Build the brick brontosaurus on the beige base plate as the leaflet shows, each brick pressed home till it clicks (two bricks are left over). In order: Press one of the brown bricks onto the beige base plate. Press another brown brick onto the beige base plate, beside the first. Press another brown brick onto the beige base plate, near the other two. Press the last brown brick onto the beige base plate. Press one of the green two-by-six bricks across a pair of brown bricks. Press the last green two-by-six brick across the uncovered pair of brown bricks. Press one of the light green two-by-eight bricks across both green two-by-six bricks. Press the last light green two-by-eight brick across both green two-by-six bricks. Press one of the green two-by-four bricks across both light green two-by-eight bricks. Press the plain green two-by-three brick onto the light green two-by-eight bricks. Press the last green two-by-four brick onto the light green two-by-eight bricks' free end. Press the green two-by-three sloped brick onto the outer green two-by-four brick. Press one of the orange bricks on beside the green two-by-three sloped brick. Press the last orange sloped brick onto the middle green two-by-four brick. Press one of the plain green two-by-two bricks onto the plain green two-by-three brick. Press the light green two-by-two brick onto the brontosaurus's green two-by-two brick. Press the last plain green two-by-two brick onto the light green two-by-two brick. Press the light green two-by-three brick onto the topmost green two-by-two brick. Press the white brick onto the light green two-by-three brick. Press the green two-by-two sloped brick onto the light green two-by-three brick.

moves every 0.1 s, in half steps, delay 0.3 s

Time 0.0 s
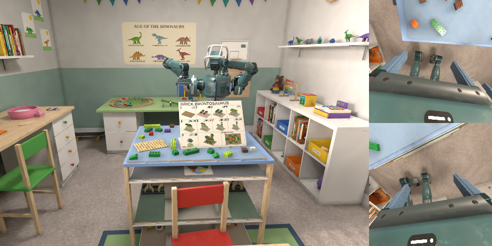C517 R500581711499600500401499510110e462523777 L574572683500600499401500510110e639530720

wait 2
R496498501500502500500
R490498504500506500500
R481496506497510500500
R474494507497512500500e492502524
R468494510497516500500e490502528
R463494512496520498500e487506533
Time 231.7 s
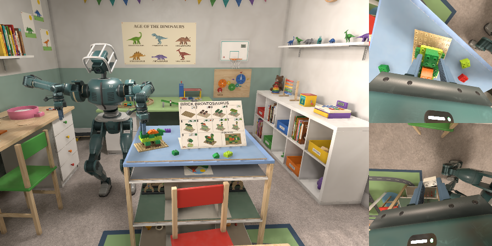C517 R280613630501600500471501596030e214551664 L437616571500600498456502590041e434560648

L480478585500542500513e573462577
L473490601501548501500
L469506612501552501500
L471528613503556500500
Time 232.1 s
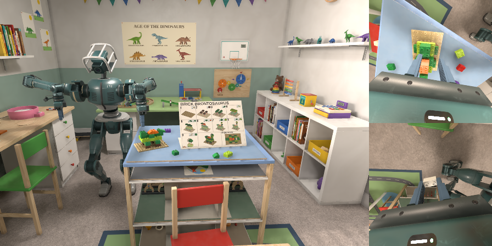C517 R280613630501600500471501596030e214551664 L435604578501600498472502596041e440552654

L474554596503556500500
L482584560503554500500
L492600529503548500500
L497592511501538501500
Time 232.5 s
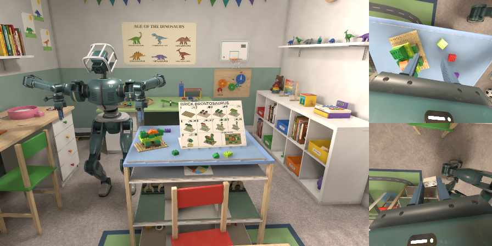C517 R280613630501600500471501596030e214551664 L429605600500600498509502600054e455550672

L500566503501526501500e500518492
L500534500500514500500
hold
hold
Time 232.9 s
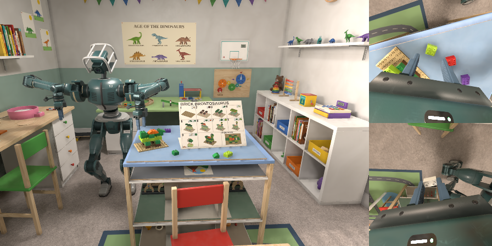C517 R280613630501600500471501596030e214551664 L427624608500600499543501591054e460558676

hold
L500514503501498501500
L498530504
L500540503
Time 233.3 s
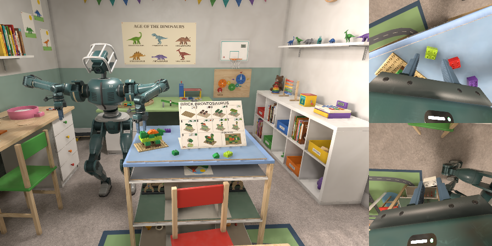C517 R280613630501600500471501596030e214551664 L427628608500600499548501588054e459559675

L500538500
L500528500
L500518500
hold
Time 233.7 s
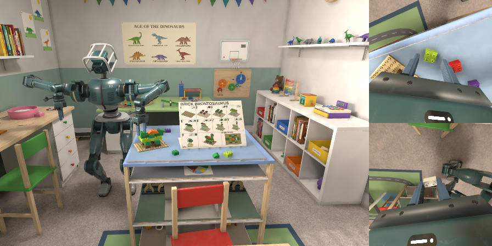C517 R280613630501600500471501596030e214551664 L427633609499600500547500588054e460560675

hold
hold
L500500500500500500460
L500500500500500500460
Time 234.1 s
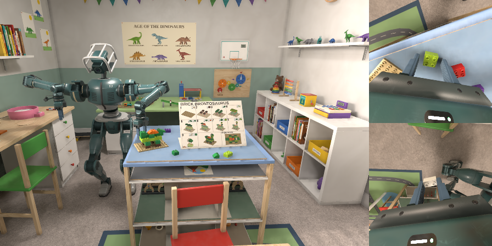C517 R280613630501600500471501596030e214551664 L427637609500600500547500588054e459562674

L500500500500500500460
L500500500500500500460
L500500500500500500467
hold
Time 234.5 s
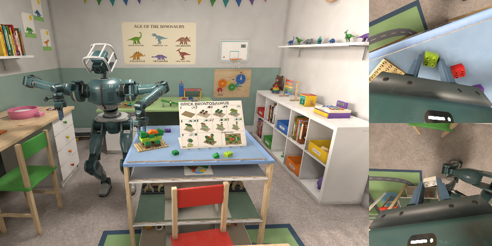C517 R280613630501600500471501596030e214551664 L427637609500600500547500588038e459562674

L500482500
L500448500
L488420508
L471412524501502499500e499466514
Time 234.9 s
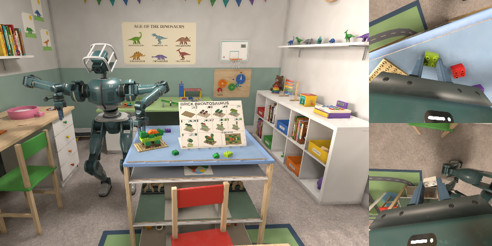C517 R280613630501600500471501596030e214551664 L427637609500600500547500588030e459562674

L450422543501504499500e499466517
L432438556e501474516
L422450566500502500500e499474514
L419456568500504500500
